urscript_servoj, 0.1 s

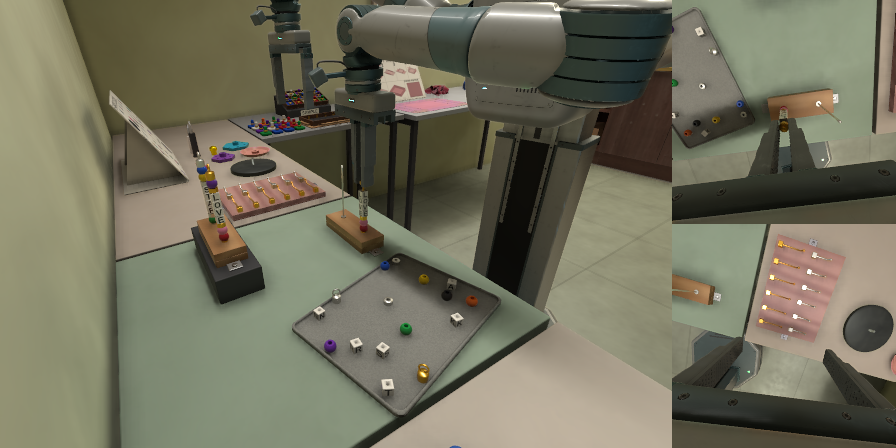R joints -19 126 14 121 116 -67 37, 459 -422 254, 0 0 -100, 0 -100 0, 128. L joints 86 8 -84 99 -93 96 -97, 530 -71 152, 0 0 -100, -14 -99 0, 15. Torso joints 689. Base. Camera 970 408 400, -53 -70 -47, -78 62 -4
servoj([-0.3337, 2.1914, 0.2477, 2.1181, 2.0223, -1.1614, 0.6378]) # right
rq_move(0) # right
servoj([1.5024, 0.1376, -1.4650, 1.7255, -1.6225, 1.6761, -1.7013]) # left
rq_move(226) # left
set_torso([0.689])
set_base([0.000, 0.000, 0.0000])

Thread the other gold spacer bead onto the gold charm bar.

servoj([1.4878, 0.1413, -1.4757, 1.7321, -1.6438, 1.6604, -1.6997]) # left
rq_move(204) # left
set_base([0.000, 0.000, 0.0002])
